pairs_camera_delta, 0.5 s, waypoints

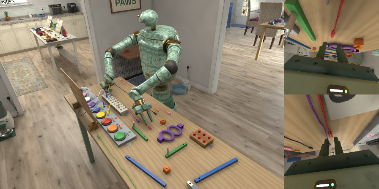R -328 -52 1716, -31 44 84, -81 34 -48, 18. L 45 177 1239, 44 89 -16, 84 -33 43, 33. Base. Camera 836, -6 -86 -50

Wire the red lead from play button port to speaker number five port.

R: position x=+2 y=+18 z=+9 rotation rx=+0.3 ry=-0.1 rz=+0.2 grip=-18 | L: position x=+0 y=+0 z=+0 | base forward=+0 left=+0 turn_left=+0.0
